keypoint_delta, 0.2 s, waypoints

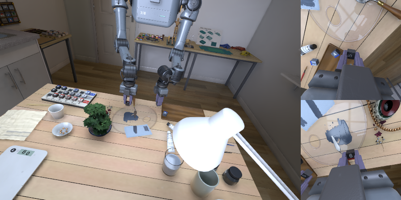R -68 545 692, -1 100 -1, -99 -1 14, 24. L 127 545 722, 0 100 -1, -28 1 96, 24. Base. Camera 616, 8 59 80, 99 -13 0

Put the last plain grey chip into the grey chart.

R501500500476500503524500496 L501500500507500476494500522 B500434500
